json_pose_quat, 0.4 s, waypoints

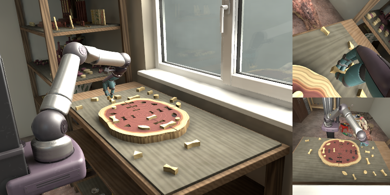R 487 485 92, 0 0 -100, -36 93 0, 4, tips 15 36 124, 23 54 125, 7 54 125, -10 41 57, -22 41 51. Base. Camera -94 -979 582, 46 83 -31, 86 -50 -6
{"arm": {"position": [0.487, 0.485, 0.092], "rotation": [0.000, 0.183, -0.983, -0.002], "gripper": 0.004, "thumb": [0.015, 0.036, 0.124], "index": [0.023, 0.054, 0.125], "middle": [0.007, 0.054, 0.125], "ring": [-0.010, 0.041, 0.057], "little": [-0.022, 0.041, 0.051]}, "base": [0.000, 0.000, 0.000]}

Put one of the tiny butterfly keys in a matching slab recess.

{"arm": {"position": [0.517, 0.385, 0.096], "rotation": [0.005, 0.074, -0.997, -0.012], "gripper": 0.000, "thumb": [0.018, 0.055, 0.116], "index": [0.021, 0.043, 0.121], "middle": [0.006, 0.045, 0.120], "ring": [-0.011, 0.042, 0.056]}}
